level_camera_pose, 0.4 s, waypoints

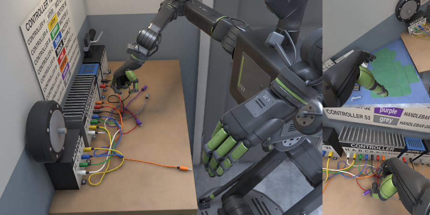R -147 651 889, 7 90 -44, -93 22 30, 16, tips 17 25 106, 17 69 108, 6 43 74, -10 41 65, -21 39 60. L 129 402 365, 0 100 0, 97 0 26, 96, tips 15 12 123, 21 -106 124, 4 -106 125, -13 -107 122, -28 -104 102. Base. Camera 1634, -1 63 78, 100 2 0
R463663472507590456407522530016t500500500i500500500m500500500r500500500l500500500 L532601341500600500597500526096t500500500i500500500m500500500r500500500l500500500 B500500500

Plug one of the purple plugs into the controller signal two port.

R470673467517591461403509478016t500499501i500501499m500500499r500499501l500500498 B500501500
